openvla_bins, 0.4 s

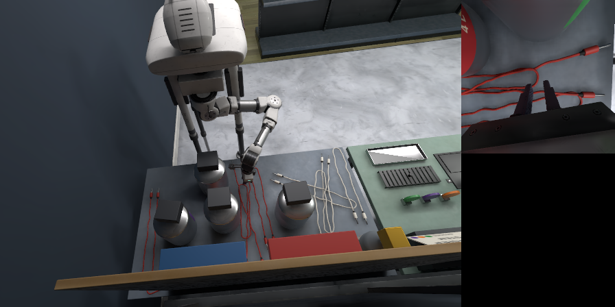R 76 151 1216, -8 56 83, -14 -83 54, 22. Base. Camera 1910, -9 -53 -84

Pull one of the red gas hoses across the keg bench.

119 144 152 127 118 112 52 128 128 128
